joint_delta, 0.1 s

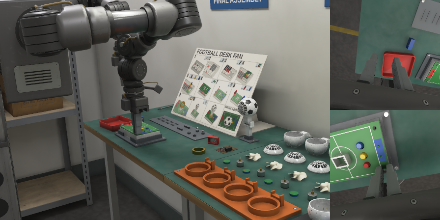R joints 94 1 -112 122 -69 -9 20, 349 -43 51, 0 1 -100, 15 -99 -1, 8. L joints 112 43 -116 132 -71 5 4, 410 280 152, 0 0 -100, 15 -99 0, 29. Torso joints 725. Base. Camera -32 -1339 469, 34 91 -25, 93 -37 -6

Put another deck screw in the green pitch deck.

R501496499502498496506515 L500500500500500500499500 B500500500
